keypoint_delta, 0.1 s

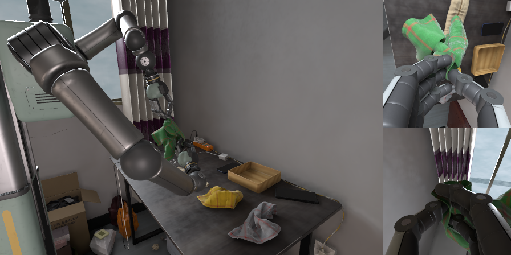R -55 305 948, -26 -38 89, -96 0 -28, 0, tips 0 -5 145, 23 -6 143, 0 9 149, -23 -3 145. L -114 153 890, 26 95 17, 80 -31 52, 0, tips 0 10 146, 23 -3 146, 0 -7 149, -23 2 146. Base. Camera 1255, -1 23 97, 100 4 0

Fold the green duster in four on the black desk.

R500501500501499500501499500t500515492i500500500m500485494r500495497 L498495498499499500499499500t500495498i500501500m500508496r500500499 B500500500
